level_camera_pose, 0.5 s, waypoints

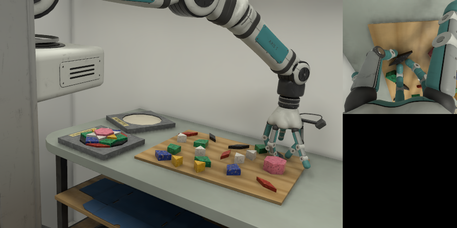R 360 390 1012, 0 100 0, -100 0 -3, 28, tips 0 -22 147, 110 -36 131, 13 17 146, -13 17 146, -112 -36 130. Base. Camera 416, 2 27 96, 100 -7 0
R590598503500600500400500497028t500500500i500500500m500500500r500500500l500500500 B500500500

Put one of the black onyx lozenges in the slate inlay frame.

R590599503500600500400500499028t500500499i502500498m500500501r500500501l499500499
